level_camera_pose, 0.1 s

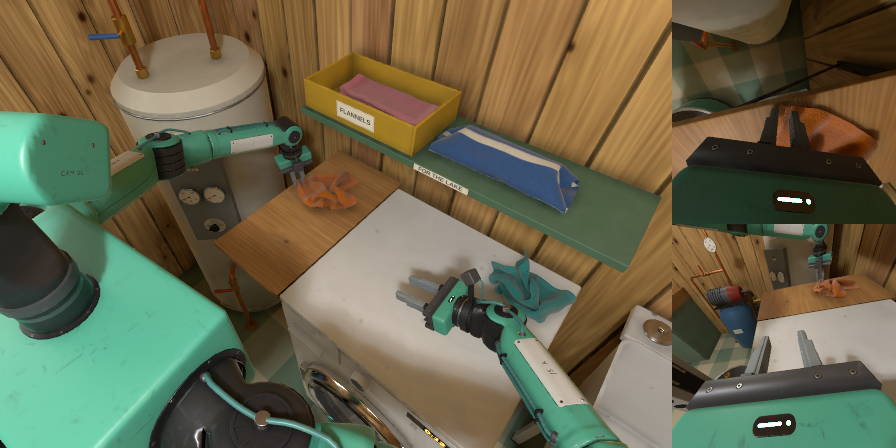R 136 726 449, -72 31 61, 65 1 76, 40. L -154 884 978, 6 100 3, 90 -7 43, 17. Base. Camera 899, -2 75 66, 100 3 0
R534682362428531561565501576040 L462721495506600503590493543017 B500500500

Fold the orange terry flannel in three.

L462722495506600503590493543014
